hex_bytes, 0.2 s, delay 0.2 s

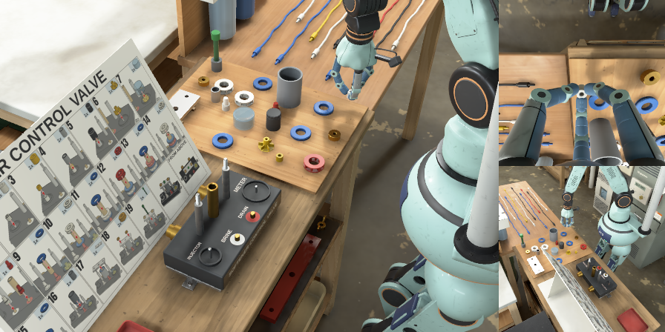R 248 1009 1263, 0 100 0, -84 0 -54, 10, tips 0 -14 146, 11 6 147, -12 6 146. Base. Camera 1067, 1 71 71, 100 -1 0

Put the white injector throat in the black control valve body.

93C9AA6F6800800800FFF800800800800800800800800800800800800
